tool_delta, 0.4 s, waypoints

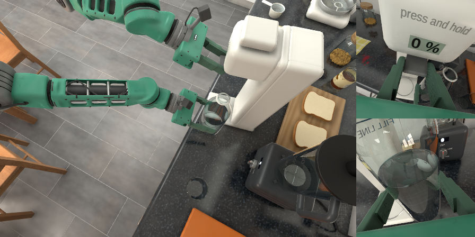R 126 596 221, 92 31 -25, -26 0 -97, 78. L 130 418 313, 87 44 -23, -26 0 -97, 40. Base. Camera 696, 0 94 35, 100 0 0

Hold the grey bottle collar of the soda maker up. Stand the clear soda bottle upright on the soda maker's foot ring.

R506443516500500500491 L502500499500501500489
